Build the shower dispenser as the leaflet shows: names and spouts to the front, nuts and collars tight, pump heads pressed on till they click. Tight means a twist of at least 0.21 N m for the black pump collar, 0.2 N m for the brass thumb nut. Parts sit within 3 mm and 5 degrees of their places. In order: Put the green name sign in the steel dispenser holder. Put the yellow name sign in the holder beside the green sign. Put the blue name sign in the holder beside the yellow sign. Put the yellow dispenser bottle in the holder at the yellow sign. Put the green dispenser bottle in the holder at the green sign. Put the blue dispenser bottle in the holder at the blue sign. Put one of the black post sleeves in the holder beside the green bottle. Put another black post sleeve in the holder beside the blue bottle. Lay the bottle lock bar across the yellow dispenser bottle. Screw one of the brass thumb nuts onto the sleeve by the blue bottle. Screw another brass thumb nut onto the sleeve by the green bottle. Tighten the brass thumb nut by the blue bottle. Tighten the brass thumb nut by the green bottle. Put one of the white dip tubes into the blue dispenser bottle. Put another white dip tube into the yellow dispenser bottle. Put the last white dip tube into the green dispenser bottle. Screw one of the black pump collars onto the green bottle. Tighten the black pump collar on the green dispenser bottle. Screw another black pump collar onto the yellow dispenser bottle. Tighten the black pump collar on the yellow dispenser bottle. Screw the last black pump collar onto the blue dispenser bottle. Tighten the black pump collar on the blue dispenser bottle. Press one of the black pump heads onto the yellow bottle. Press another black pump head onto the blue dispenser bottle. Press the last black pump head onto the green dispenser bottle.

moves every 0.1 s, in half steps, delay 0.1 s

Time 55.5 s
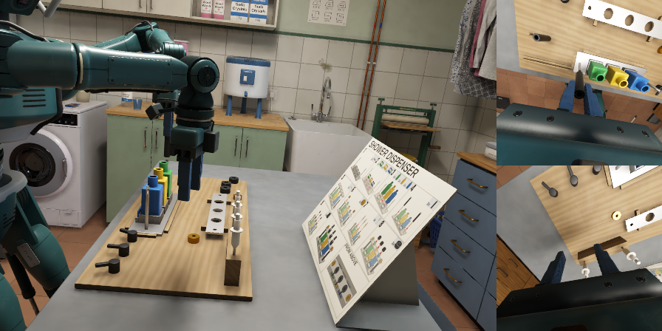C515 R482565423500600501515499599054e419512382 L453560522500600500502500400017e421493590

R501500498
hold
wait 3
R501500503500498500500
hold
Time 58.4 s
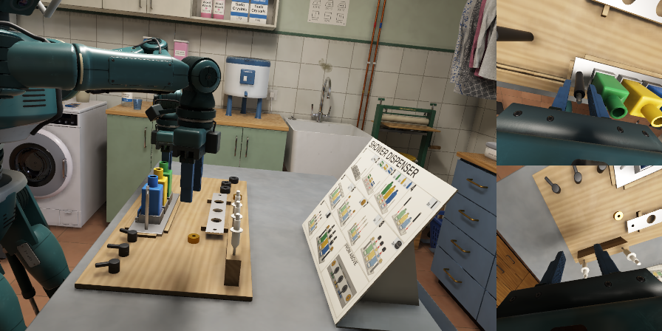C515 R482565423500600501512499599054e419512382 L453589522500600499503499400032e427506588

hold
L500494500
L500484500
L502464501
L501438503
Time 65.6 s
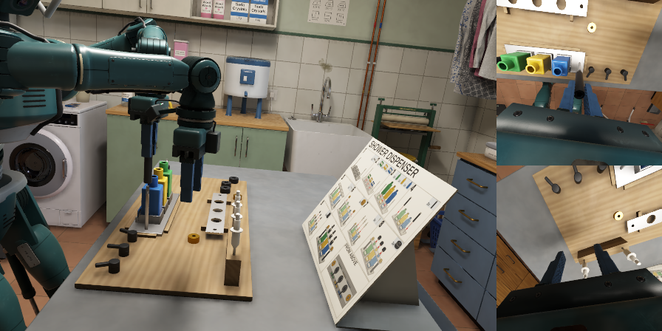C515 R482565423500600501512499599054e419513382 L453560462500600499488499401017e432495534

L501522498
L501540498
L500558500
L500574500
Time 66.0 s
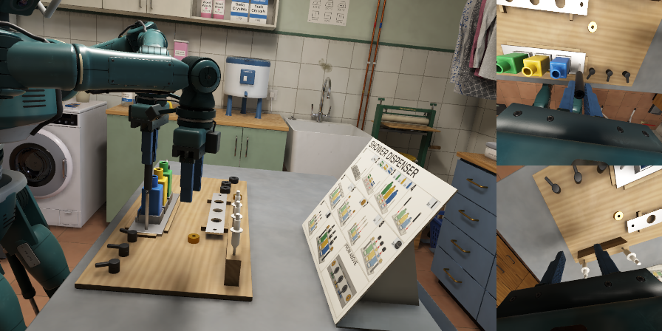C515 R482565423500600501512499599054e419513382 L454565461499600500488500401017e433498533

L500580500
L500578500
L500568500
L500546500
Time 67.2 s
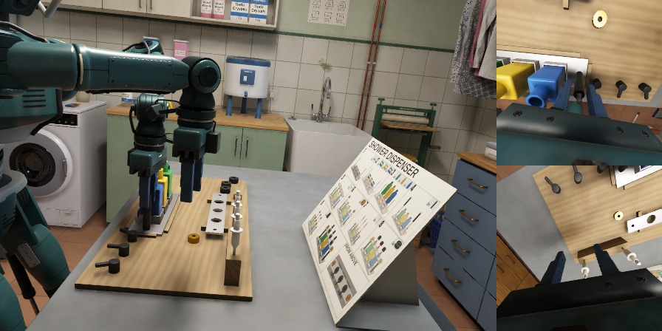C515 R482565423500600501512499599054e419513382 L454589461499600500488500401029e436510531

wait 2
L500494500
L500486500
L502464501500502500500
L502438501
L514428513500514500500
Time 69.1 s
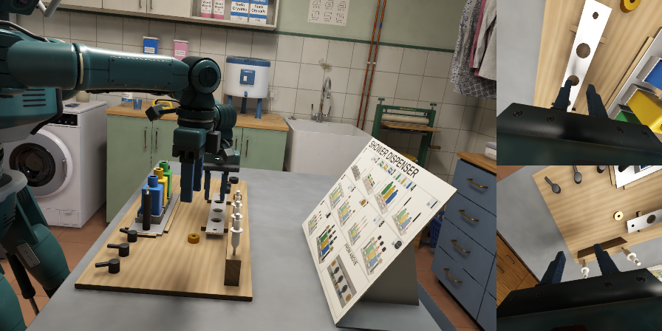C515 R482565423500600501512499599054e419512382 L492595493500600500400500492029e440524546

L505510503
L502502501501502498500
hold
hold
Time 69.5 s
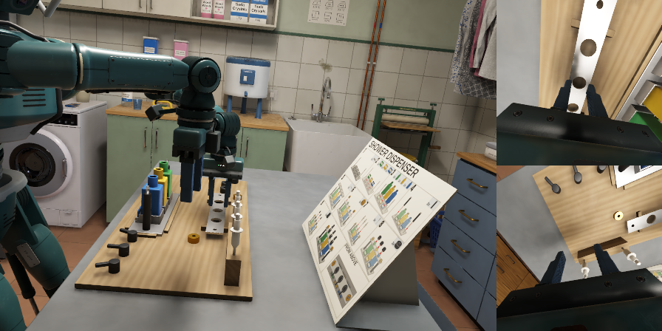C515 R482565423500600501512499599054e419512382 L493599495500600499400500499029e440527546

hold
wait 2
L500500500500500500527
hold
hold
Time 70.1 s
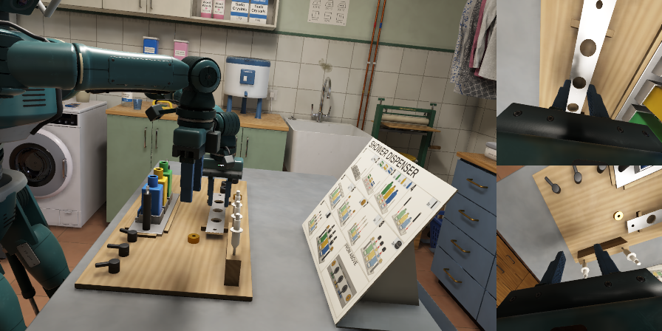C515 R482565423500600501512499599054e419512382 L493599495501600500400501499036e440526546

hold
hold
hold
L498502499
L500508500500498500500
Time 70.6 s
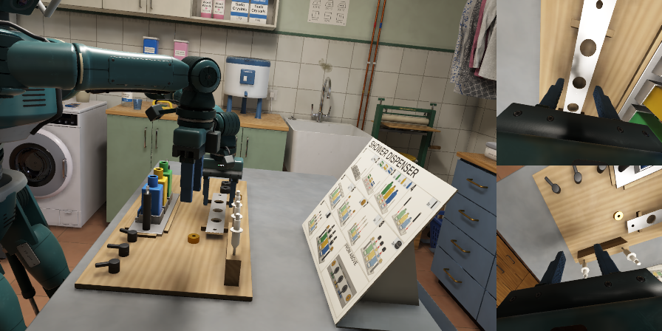C515 R482565423500600501512499599054e419512382 L493599495501600500400501499056e440526546

L500516500
L500522500
L500520500
L502516501
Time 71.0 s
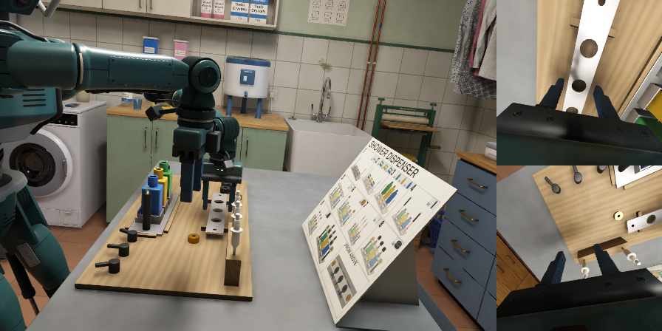C515 R482565423500600501512499599054e419512382 L493602495501600500400501499056e440528545

hold
L500502500
hold
L500500500
hold
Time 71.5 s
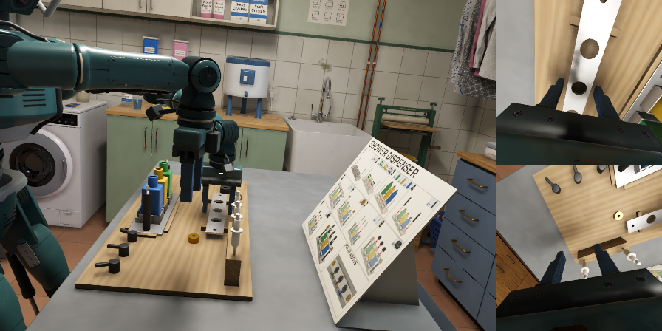C515 R482565423500600501512499599054e419512382 L493604495501600500400501499056e440529545

L500500500500500500460
L500500500500500500460
L500500500500500500460
L500500500500500500460
L500500500500500500490
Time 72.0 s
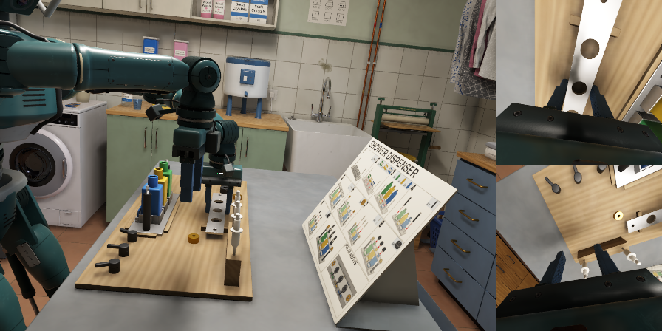C515 R482565423500600501512499599054e419512382 L493604495501600500400501499042e440529545

L500500500500500500490
L500496500500500500490
L500486500
L498462499
L494436499
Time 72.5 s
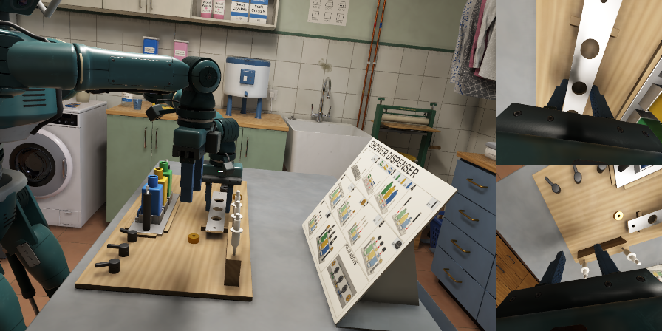C515 R482565423500600501512499599054e419512382 L493602495501600500400501499041e440529545

L487414499
L482396499
L475396499
L462410498
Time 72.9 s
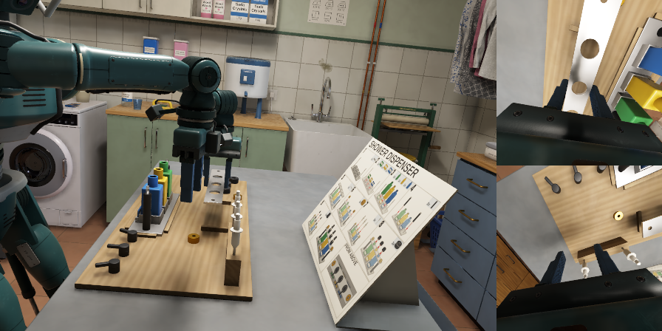C515 R482565423500600501512499599054e419512382 L490582494501600499400501499041e440518550

L438436496e490446533
L415462494
L398484491501500503500
L391498492
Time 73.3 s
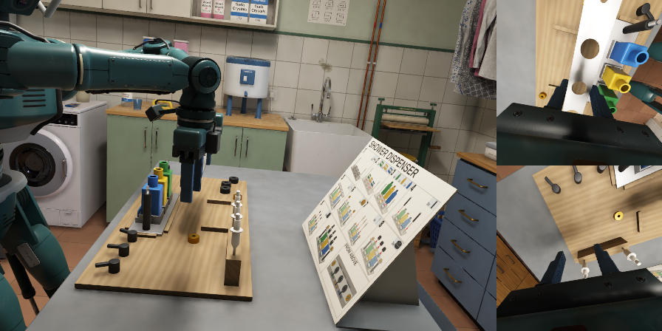C515 R482565423500600501512499599054e419513382 L475570494501600500400501499041e438507557

L400508493
L416516493
L446520494
L473520498
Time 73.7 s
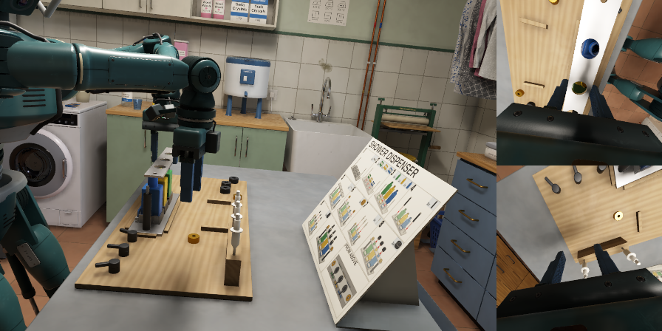C515 R482565423500600501512499599054e419512382 L455572492500600500400500499041e436503564

L491514499
hold
hold
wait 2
L500500500
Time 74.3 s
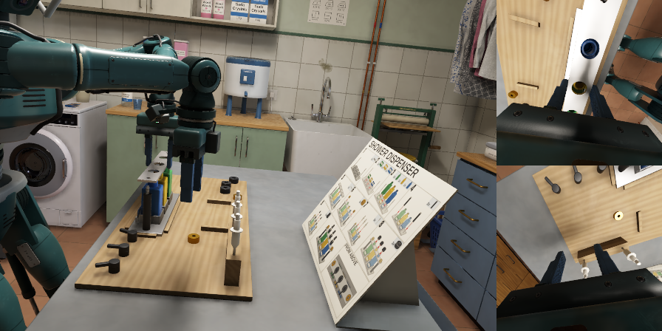C515 R482565423500600501512499599054e419512382 L453575492500600500400500499041e436504564

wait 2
L500502500
L500504500
L500508500498500499500
L498510499
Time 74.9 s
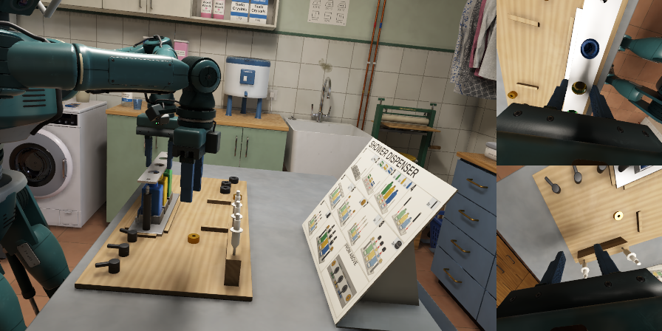C515 R482565423500600501512499599054e419512382 L453575492500600499400500499041e436505564

L498512499
L500510500
L500508500
L500506500
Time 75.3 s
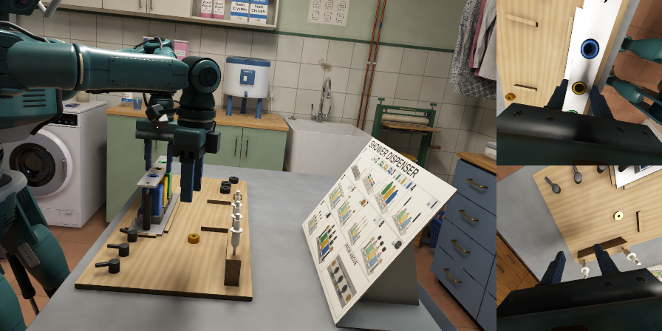C515 R482565423500600501512499599054e419512382 L453578492500600499400500499041e436506564

hold
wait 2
L500502500
L500508500
L500514500
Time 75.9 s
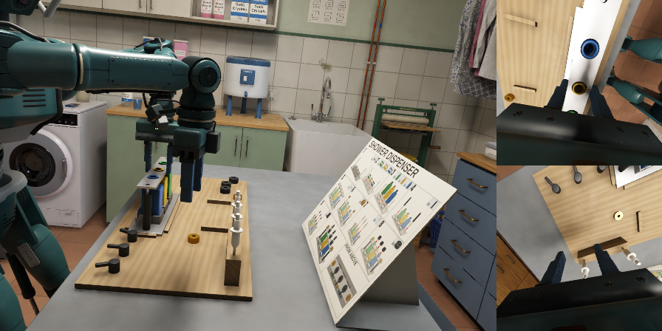C515 R482565423500600501512499599054e419512382 L453579492500600499400500499041e437506564

L500516500
L501514498
L501508498
L500504500
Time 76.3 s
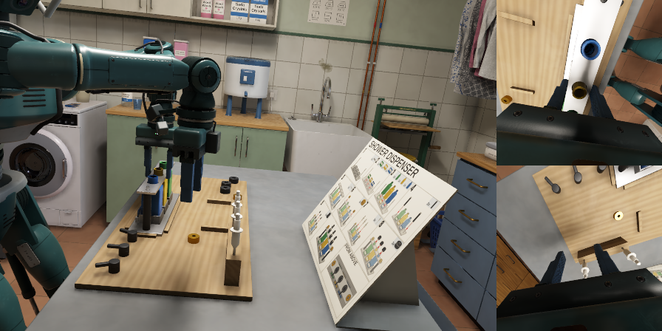C515 R482565423500600501512499599054e419512382 L453582492500600499400500499041e437508564

hold
hold
R499512513500500500486 L500502500500500500512
R500528532
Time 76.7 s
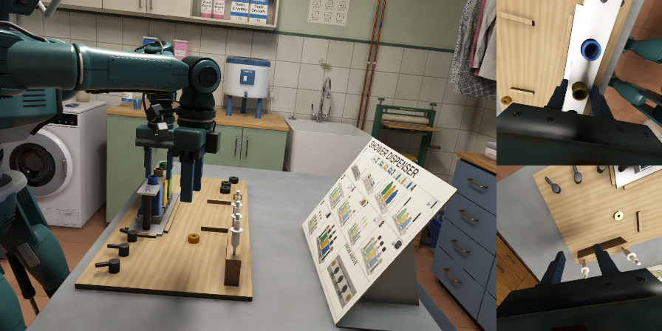C515 R482565423500600501512499599054e419512382 L453582492500600499400500499041e437508563

R500552556
R499572576 L500500500
R499582590e542524548 L500488500
R498584594e544528556 L502472501
